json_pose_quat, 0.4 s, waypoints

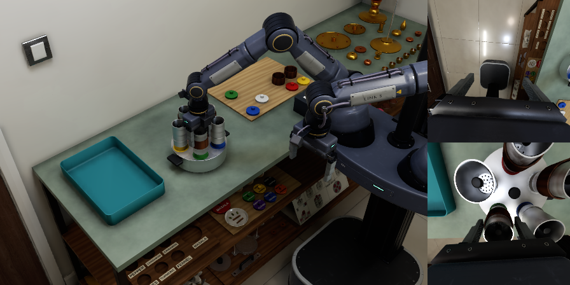R 462 -488 948, 0 0 -100, -100 -6 0, 69. L 445 -33 1129, 0 0 -100, 0 -100 0, 110. Base. Camera 1230 483 2011, -49 -57 -66, -75 66 -2
{"right": {"position": [0.462, -0.488, 0.948], "rotation": [0.000, 0.727, -0.687, 0.000], "gripper": 0.069}, "left": {"position": [0.445, -0.033, 1.129], "rotation": [0.001, -1.000, 0.000, 0.001], "gripper": 0.110}, "base": [0.000, 0.000, 0.000]}

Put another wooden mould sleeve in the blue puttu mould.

{"right": {"position": [0.455, -0.490, 1.008], "rotation": [0.000, 0.726, -0.688, 0.000]}, "left": {"rotation": [0.001, -1.000, 0.000, 0.000]}}
